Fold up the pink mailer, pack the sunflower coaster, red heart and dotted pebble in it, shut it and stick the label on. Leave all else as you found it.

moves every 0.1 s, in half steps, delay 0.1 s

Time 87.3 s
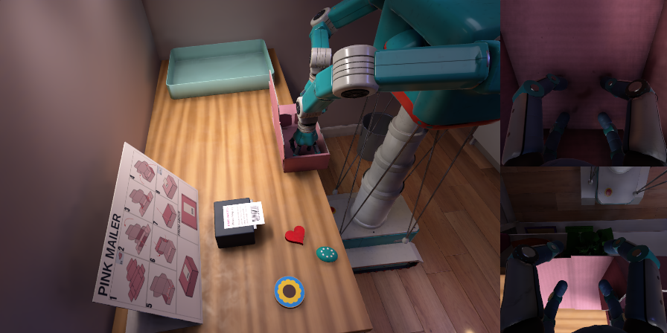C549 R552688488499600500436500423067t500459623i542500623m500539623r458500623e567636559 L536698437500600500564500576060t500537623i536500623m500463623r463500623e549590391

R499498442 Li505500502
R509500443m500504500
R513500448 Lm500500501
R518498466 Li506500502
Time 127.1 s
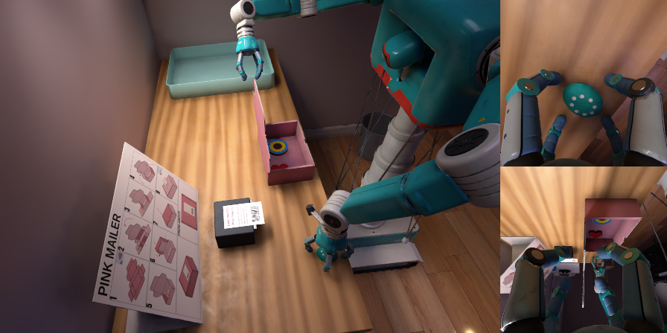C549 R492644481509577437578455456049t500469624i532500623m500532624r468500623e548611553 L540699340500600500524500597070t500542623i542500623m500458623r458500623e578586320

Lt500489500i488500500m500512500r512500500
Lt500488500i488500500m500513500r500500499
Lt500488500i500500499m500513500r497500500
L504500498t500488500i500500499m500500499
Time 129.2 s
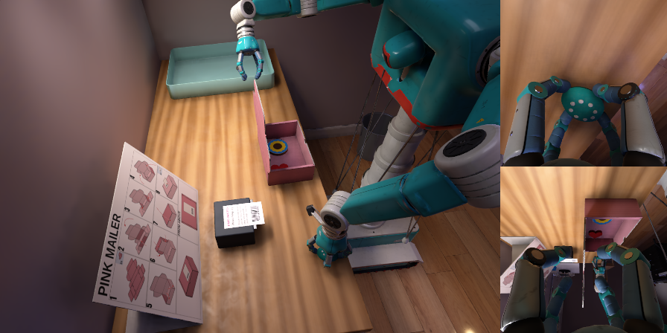C549 R492644481509577437578455456049t500469624i532500623m500532624r468500623e548611553 L540696340500600500524500597039t500524622i531500623m500472624r465500623e579584319

L501484502i484496495m498521493r518496495
Li484496495m498521493r518496495
Li484496495m498521492r518496495
Lt500494498i484496495m498521492r518496495
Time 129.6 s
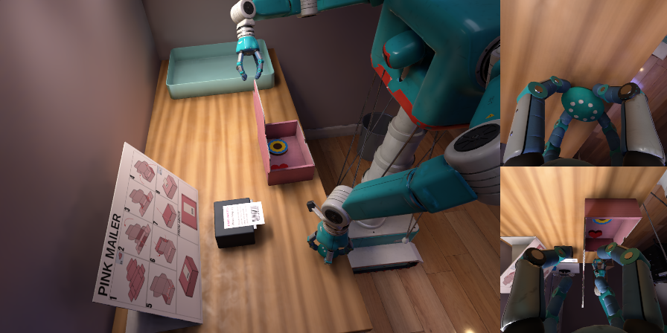C549 R492644481509577437578455456049t500469624i532500623m500532624r468500623e548611553 L540693341500600500524500597039t500524622i531500623m500472624r465500623e579583318

Li484496495m498521492r518496495
L502498499i484496495m498521492r518496495
L501498497i484495495m498521492r518495495
Li484495495m498521492r518495495
Li485495495m498521492r518495495
L503496501i485495495m498521492r518495495
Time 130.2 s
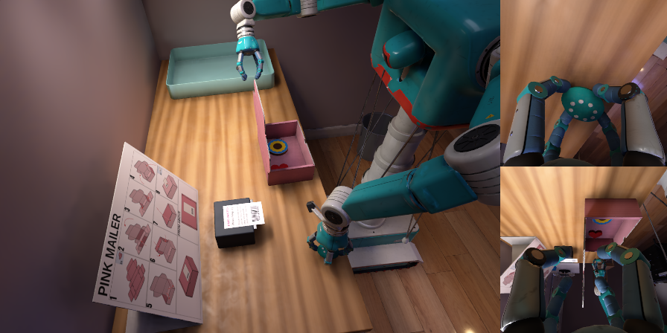C549 R492644481509577437578455456049t500469624i532500623m500532624r468500623e548611553 L540694340500600500524500597039t500525622i531500623m500472624r465500623e580583318

Lt500495498i485495494m498521491r518495494
L498472514500502500500i485495494m498521491r518495494e497480504
L494432541500504500500i485495495m498521492r518495495e498454505
L491410565499508503500i485495495m498520492r517495495e495444512
L489418578499510503500i485495495m497520492r517494495
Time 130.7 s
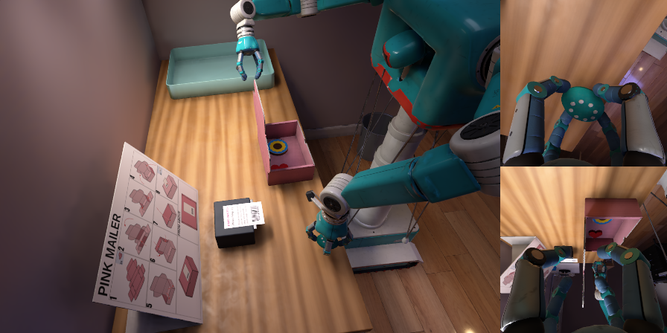C549 R492644481509577437578455456049t500469624i532500623m500532624r468500623e548611553 L538682348499600500527501596039t500525622i531500622m500472624r465500623e579575319

L486446591499512503500i485494496m497520492r517494495
L483476606499514503500i485494496m497521492r517494495
L481492618499516503500t500495499i485494496m497521492r518494495
L481496623499516503500i485494495m497521492r518494495e432508576
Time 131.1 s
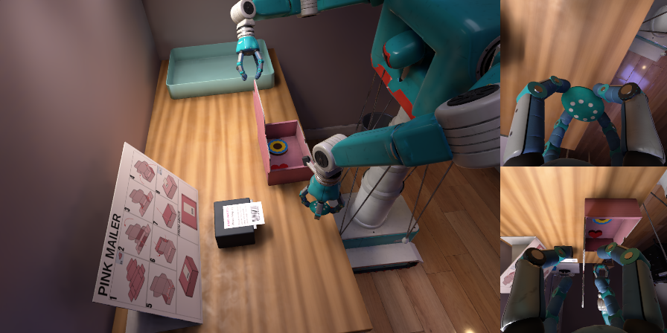C549 R492644481509577437578455456049t500469624i532500623m500532624r468500623e548611553 L535675371497600499537502593039t500525622i531500623m500472624r466500623e570572329

L482496620499516503500i485494495m497520492r518494495e435508583
L482496620500516504500i485494495m497520492r518494495
L481498618500516504500i485494495m497520492r518494495
L481498618499516503500i485494495m497521492r518494495
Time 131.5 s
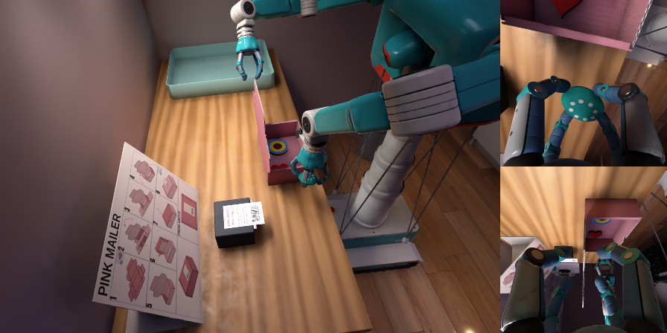C549 R492644481509577437578455456049t500469624i532500623m500532624r468500623e548611553 L530675397494600499548503588039t500525623i531500623m500472624r466500623e557575347

L482496620497516504500i485494495m497521492r518494495
L482496620498516505500i485494495m497521492r518494495e468514603
L482504613500514504500i485494495m497520492r518494495
L483518601499512503500i485494495m497520492r518494495
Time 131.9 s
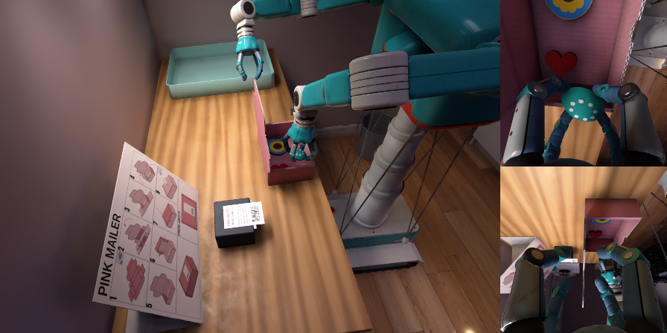C549 R492644481509577437578455456049t500469624i532500623m500532624r468500623e548611553 L526676423492600499557506582039t500525623i531500623m500472624r466500623e550579368

L488548572501508502500i485494495m497521492r518494495
L496588540501504502500i486494495m497521492r518494495
L499592516i486494495m497521492r518494495
L500558504i486494495m496521492r518494495
